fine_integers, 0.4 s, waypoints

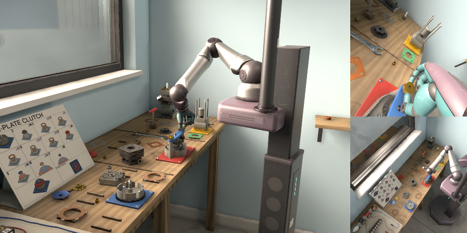R 404 12 101, 0 1 -100, 21 -98 0, 11, tips 16 28 106, 18 64 108, 6 45 63, -11 43 56, -22 41 51. Base. Camera -511 1399 618, 55 -79 -26, -82 -57 1
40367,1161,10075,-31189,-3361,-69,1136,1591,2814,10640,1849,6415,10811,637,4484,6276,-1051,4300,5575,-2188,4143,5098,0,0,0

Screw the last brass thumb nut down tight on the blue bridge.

40666,1677,10015,-28543,13113,-17,0,1816,3870,10246,2009,5242,10287,636,4486,6267,-1028,4252,5585,-2125,4090,5162,9,-4,-2
